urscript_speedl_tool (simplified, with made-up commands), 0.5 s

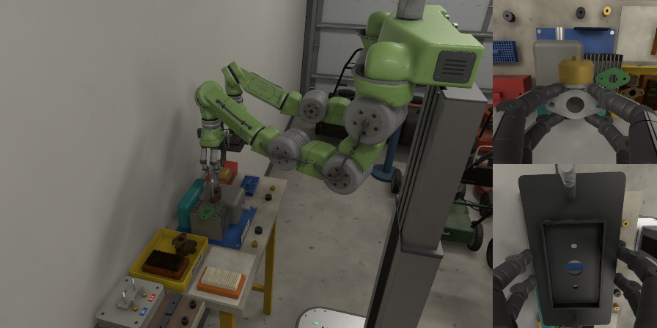R -44 675 1329, 0 100 0, 97 0 -26, 96, tips 18 -56 147, 18 56 147, -18 56 147, -18 -56 147. L -105 668 1101, 3 100 -1, -28 0 -96, 29, tips 19 23 147, 18 -22 147, -18 -20 146, -18 20 146. Base. Camera 1771, 0 51 86, 100 0 0

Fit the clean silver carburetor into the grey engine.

right: speedl(in_tool([0.000, 0.000, 0.000, 0.00, 0.00, 0.00]), a=5)
right: rq_move(91)
right: set_thumb([0.000, 0.000, 0.000])
right: set_index([0.000, 0.000, 0.000])
right: set_middle([0.000, 0.000, 0.000])
right: set_ring([0.000, 0.000, 0.000])
left: speedl(in_tool([-0.001, -0.001, 0.024, 0.00, 0.00, 0.00]), a=5)
left: rq_move(226)
left: set_thumb([0.000, -0.002, -0.001])
left: set_index([0.000, 0.000, 0.000])
left: set_middle([0.000, 0.000, 0.000])
left: set_ring([0.000, 0.002, 0.000])
set_base([0.000, 0.000, 0.000])
